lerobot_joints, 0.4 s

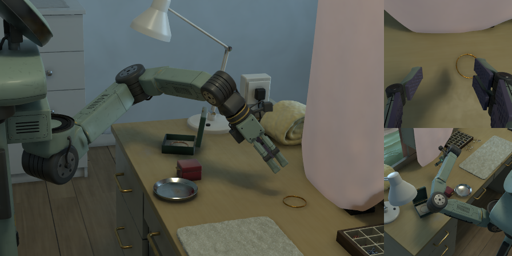R joints -42 110 72 108 97 77 -67, 785 -174 848, 61 -19 -77, -15 -98 12, 72. Torso joints 409. Camera 125 -1424 1464, 30 88 -36, 95 -31 4
{"j1.pos": -41.7, "j2.pos": 110.1, "j3.pos": 71.8, "j4.pos": 108.4, "j5.pos": 97.1, "j6.pos": 76.8, "j7.pos": -67.1, "grip.pos": 60, "t1.pos": 408.8}

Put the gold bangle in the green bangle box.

{"j1.pos": -32.8, "j2.pos": 108.1, "j3.pos": 77.1, "j4.pos": 100.7, "j5.pos": 100.6, "j6.pos": 72.5, "j7.pos": -63.1, "grip.pos": 60, "t1.pos": 408.8}
